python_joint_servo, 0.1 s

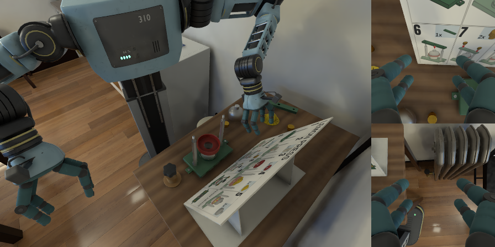R joints 12 76 -10 136 -116 77 -53, 444 -276 261, 49 10 -86, 20 -98 0, 69, tips 19 -43 131, 19 42 131, -19 43 131, -19 -42 131. L joints 73 88 -103 138 -141 62 -11, 390 320 134, 44 10 -89, 24 -97 1, 65, tips 18 41 131, 19 -40 131, -19 -40 132, -19 40 132. Torso joints 771. Base. Camera 677 -77 620, -64 23 -73, 42 91 -7
right.servo_j([0.207, 1.330, -0.176, 2.374, -2.026, 1.339, -0.929])
right.gripper.move(0.069)
right.move_thumb(0.019, -0.043, 0.131)
right.move_index(0.019, 0.042, 0.131)
right.move_middle(-0.019, 0.043, 0.131)
right.move_ring(-0.019, -0.042, 0.131)
left.servo_j([1.277, 1.538, -1.804, 2.401, -2.468, 1.090, -0.189])
left.gripper.move(0.065)
left.move_thumb(0.018, 0.041, 0.131)
left.move_index(0.019, -0.040, 0.131)
left.move_middle(-0.019, -0.040, 0.132)
left.move_ring(-0.019, 0.040, 0.132)
torso.move(0.771)
base.move(0.000, 0.000, 0.000)

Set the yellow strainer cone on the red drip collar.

right.servo_j([0.208, 1.329, -0.177, 2.373, -2.027, 1.339, -0.929])
right.move_index(0.019, 0.043, 0.131)
right.move_ring(-0.019, -0.043, 0.131)
left.servo_j([1.262, 1.555, -1.812, 2.412, -2.524, 1.101, -0.122])
left.gripper.move(0.068)
left.move_thumb(0.018, 0.042, 0.130)
left.move_index(0.019, -0.042, 0.131)
left.move_middle(-0.019, -0.043, 0.131)
left.move_ring(-0.019, 0.042, 0.132)
